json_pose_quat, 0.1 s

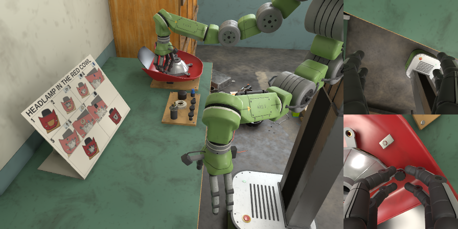R 639 -224 76, 0 0 -100, 56 83 1, 14, tips 18 -15 146, 18 15 147, -18 15 147, -18 -15 147. L 362 507 125, 0 0 -100, 36 -93 0, 126, tips 18 74 147, 18 -74 147, -18 -74 147, -18 74 147. Base. Camera 386 979 730, 14 -78 -61, -99 -17 -2
{"right": {"position": [0.639, -0.224, 0.076], "rotation": [0.001, 0.291, 0.957, 0.002], "gripper": 0.014, "thumb": [0.018, -0.015, 0.146], "index": [0.018, 0.015, 0.147], "middle": [-0.018, 0.015, 0.147], "ring": [-0.018, -0.015, 0.147]}, "left": {"position": [0.362, 0.507, 0.125], "rotation": [0.000, -0.983, -0.181, -0.001], "gripper": 0.126, "thumb": [0.018, 0.074, 0.147], "index": [0.018, -0.074, 0.147], "middle": [-0.018, -0.074, 0.147], "ring": [-0.018, 0.074, 0.147]}, "base": [0.000, 0.000, 0.000]}

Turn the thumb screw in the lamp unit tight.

{"right": {"position": [0.638, -0.225, 0.075], "rotation": [-0.001, 0.051, 0.999, 0.000], "thumb": [0.018, -0.015, 0.147]}}
